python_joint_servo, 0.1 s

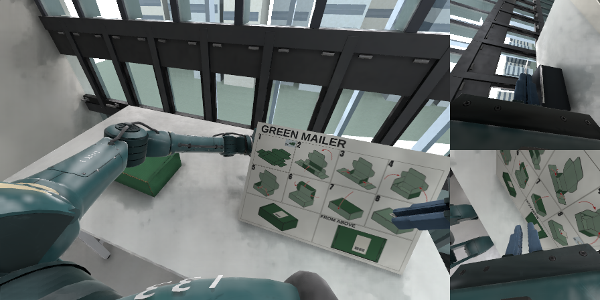R joints 55 68 -42 126 97 -80 -19, 388 -203 215, 17 46 -87, 95 -31 2, 12. L joints 71 29 -99 65 35 25 -48, 651 28 124, 54 -84 -10, -5 8 -100, 0. Torso joints 368. Base. Head 23 41. Camera 107 33 524, 70 29 -65, 38 -92 0
right.servo_j([0.954, 1.192, -0.741, 2.201, 1.689, -1.402, -0.339])
right.gripper.move(0.012)
left.servo_j([1.233, 0.500, -1.726, 1.133, 0.606, 0.433, -0.833])
left.gripper.move(0.000)
torso.move(0.368)
base.move(0.000, 0.000, 0.000)
head.move(0.394, 0.710)

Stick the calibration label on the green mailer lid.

left.servo_j([1.297, 0.543, -1.726, 1.227, 0.601, 0.374, -0.792])
